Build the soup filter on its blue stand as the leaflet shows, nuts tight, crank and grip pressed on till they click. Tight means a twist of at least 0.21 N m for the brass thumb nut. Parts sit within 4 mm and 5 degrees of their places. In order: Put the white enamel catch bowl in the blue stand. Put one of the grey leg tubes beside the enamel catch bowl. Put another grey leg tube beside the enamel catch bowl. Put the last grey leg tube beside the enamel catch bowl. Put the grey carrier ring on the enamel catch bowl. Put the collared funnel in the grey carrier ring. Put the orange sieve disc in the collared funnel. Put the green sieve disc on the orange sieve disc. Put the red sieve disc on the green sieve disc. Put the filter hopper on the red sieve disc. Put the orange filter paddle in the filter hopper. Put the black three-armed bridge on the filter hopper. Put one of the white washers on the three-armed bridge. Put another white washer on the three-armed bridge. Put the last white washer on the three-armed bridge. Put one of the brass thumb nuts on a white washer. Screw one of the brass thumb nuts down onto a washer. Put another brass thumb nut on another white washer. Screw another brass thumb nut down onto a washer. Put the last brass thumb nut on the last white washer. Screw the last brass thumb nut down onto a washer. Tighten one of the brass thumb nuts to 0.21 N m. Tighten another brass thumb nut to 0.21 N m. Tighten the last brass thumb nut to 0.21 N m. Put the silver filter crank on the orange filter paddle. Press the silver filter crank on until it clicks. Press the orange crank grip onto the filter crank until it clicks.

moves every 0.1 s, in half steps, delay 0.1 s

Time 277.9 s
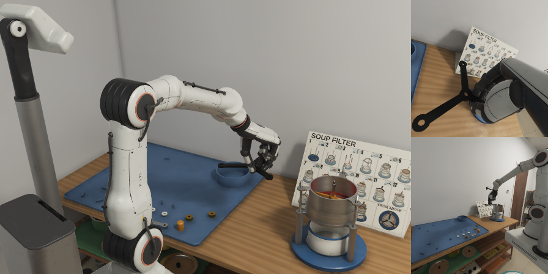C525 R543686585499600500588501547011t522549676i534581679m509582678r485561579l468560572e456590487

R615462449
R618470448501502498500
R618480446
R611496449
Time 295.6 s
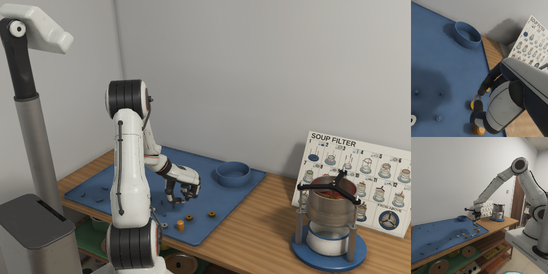C525 R474738616499600501588501548005t524547655i525583657m509563590r485560580l469559572e447602523

R602426474502494501500
R603426472502494501500
R603426472503494499500
R603426472503494499500
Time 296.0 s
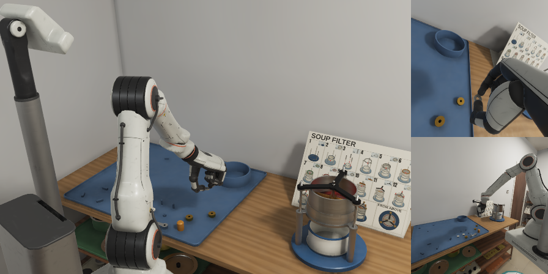C525 R496722611497600503585501552005t524547655i525583657m509563590r485560580l469560572e455595509

R603426467502494501500
R602430463500494500500
R606434456501494498500
R602442448503494499500
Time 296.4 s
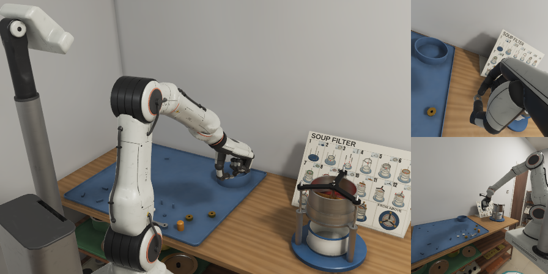C525 R519707604496600504582501557005t524547655i525583657m509563590r485560580l469560572e458592498

R601446441502494501500
R600450432502494501500
R598456426502492501500
R596462421500492500500
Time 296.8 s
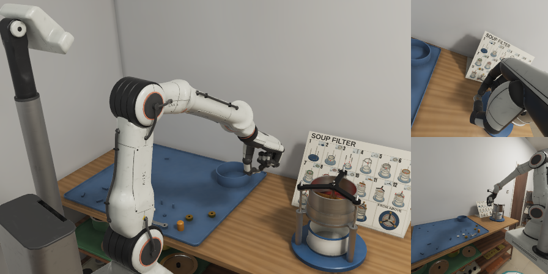C525 R544695589495600506579500561005t524547655i525583657m509563590r485560580l469560572e460591490

R597464419500494500500
R596466417502494501500
R595468419502492501500
R594470420502490501500
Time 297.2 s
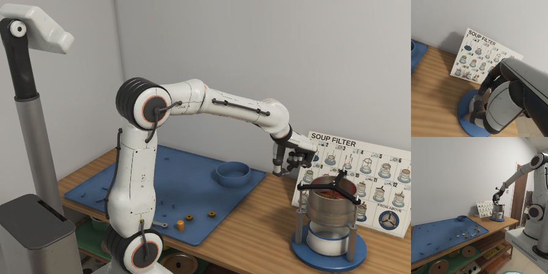C525 R565687572493599508576500565005t524547655i525583657m509563590r485560580l469560572e465591488

R601476421500492500500
R603488426500494500500
R602502434500496500500i501495497m500501499r500501499
R596512443501496498500
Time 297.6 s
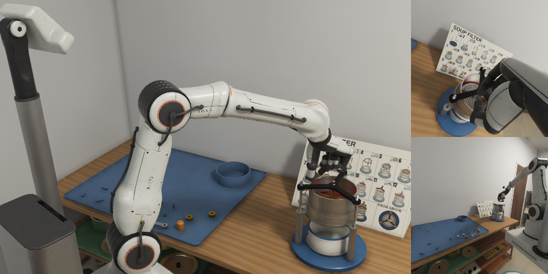C525 R588684556492599508572500569005t524547655i525583657m509564589r485560579l469560572e478595489

R585516453501498498500
R573516461502498501500
R558514470
R545510476
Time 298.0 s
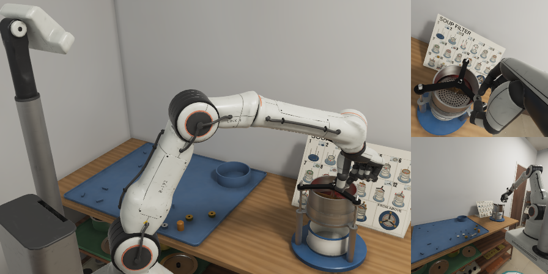C525 R604688547490599509570501571005t525547655i525583657m509564589r486561579l469560572e493602489

R531506483499500497500
R520504489
R509500495501500498500
R501498498t500504499
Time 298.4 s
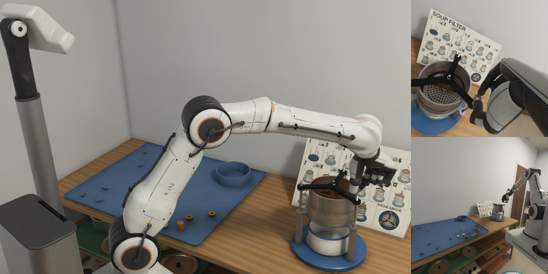C525 R610690544491599509570500571005t525547655i525583657m509564589r486561579l469560572e497604489

Rt500502499i501497498m500499502r500500502l501499502
Rm500498505r500499504l501498503
Rm500498505r500499504l501498504
Ri500498499m500499504r500499503l501499503
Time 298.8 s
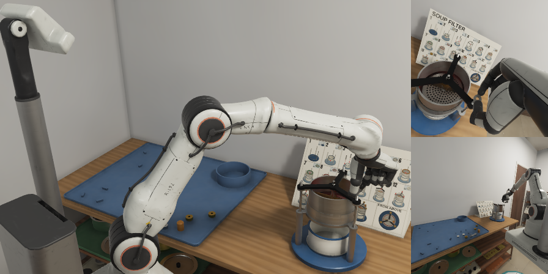C525 R610690544491599509570500571004t524546655i526582656m509562593r486560583l469558575e497604489

R496498500
hold
R496498500m500500502r500499501l501500501
hold
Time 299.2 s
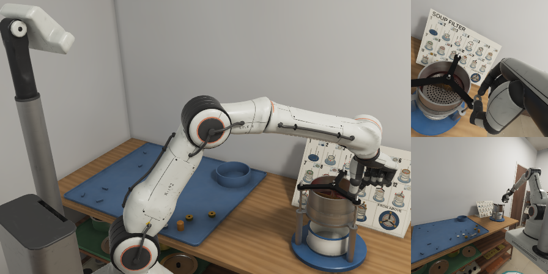C525 R609690545491599509570500571004t524547655i526582656m509562596r486559585l470557577e496604489

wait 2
R499500497501500503500
R498502495506500507500
R498506495506500507500
R499508497
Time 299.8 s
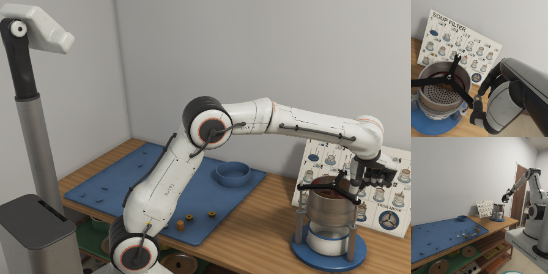C525 R609690544488599511570500571004t524547655i526582656m509562596r486558585l470557577e498605489

R497508501
R498508499
R498508499
R498510499
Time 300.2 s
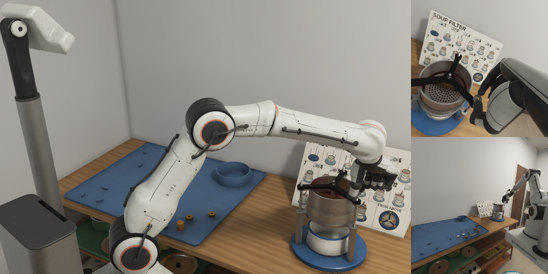C525 R609693544488599511570501571004t524547655i526582656m509562596r486558585l470557577e499605489

R496510498
R496508498
R498508499
R498508499
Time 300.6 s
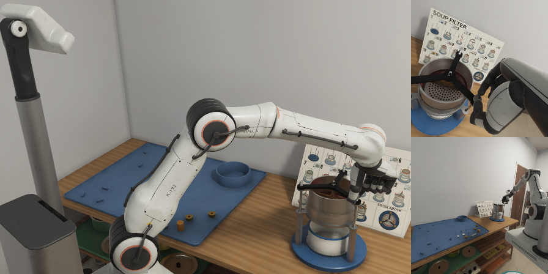C525 R609695544488599511570501571004t524547655i526582656m509562596r486558585l470557577e499606489

R498506499
hold
hold
hold
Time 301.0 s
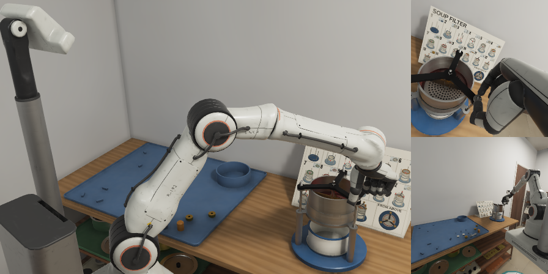C525 R609696544488599511570501571004t524547655i526582656m509562596r486558585l470557577e500606489

Rt500502500i500499500
Rt499500500i500499500
Rt500499500i500501500
Rt500498500i500502500
Rt500496500i499506500m500500502r500500502l500500502
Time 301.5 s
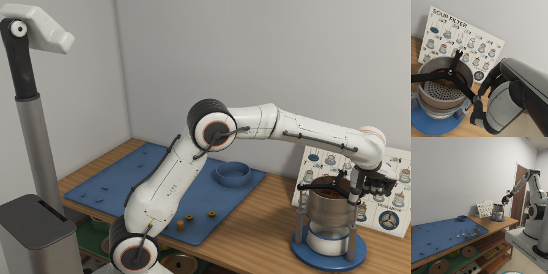C525 R609696544488599511570501571006t524546655i526583657m509562596r486558585l470557577e500606489

Rt500491500i499511500m500500503r500500503
Rt500494500i499509500m500500503r500501504l500499502
Rm500500506r500500503l500500502
Rm500500506r500500503l500500502
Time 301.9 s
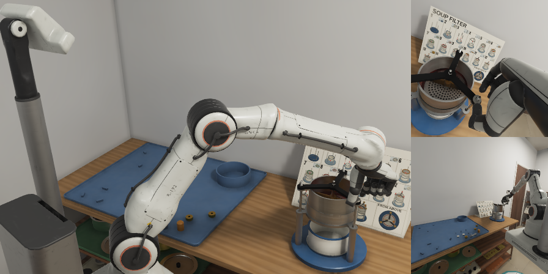C525 R609696544488599511570501571018t524539655i524594657m509562601r486559590l469557580e500606489

Rr500500503l501500502
Rr500499502l501500502
Rr500499502l501500502
Rl500499502
Rr500499501
R496496500
R497492501l501500501
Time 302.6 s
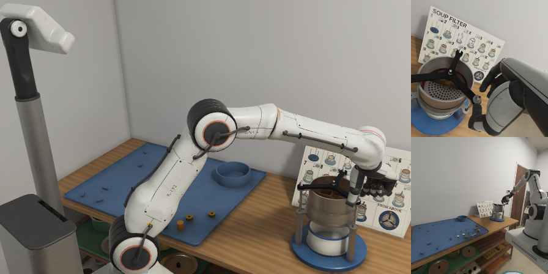C525 R609696544488599511570501571018t524539655i524594657m509562605r486557594l469556584e500606489

R498486499
R498478499
R498474499
R498470499
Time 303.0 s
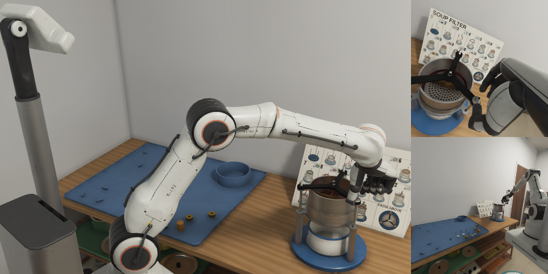C525 R609693544488599512570500571018t524539655i524594657m509562605r486557594l470556585e499605489

R496476498
R498486499
R498496499
hold
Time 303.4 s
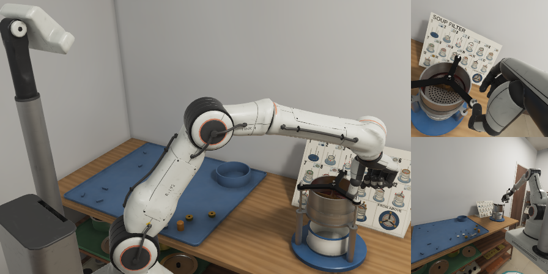C525 R609689544488599511570500571018t524539655i524594657m509562605r486557594l470556585e498605489

hold
R496478500
R489460506
R462466528500504500500
